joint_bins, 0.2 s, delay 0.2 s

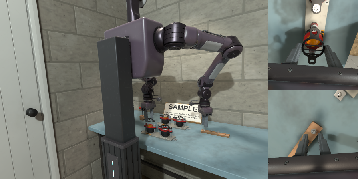R joints 79 38 -124 86 -49 -6 8, 451 -228 56, 0 0 -100, 76 65 0, 22. L joints 65 27 -111 119 -72 -36 91, 238 74 107, 0 0 -100, -100 -1 0, 55. Torso joints 885. Base. Camera -600 -560 439, 74 67 -11, 66 -75 -7

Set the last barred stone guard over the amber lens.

125 126 128 125 130 128 127 59 125 126 126 121 133 126 122 117 128 128 128 128
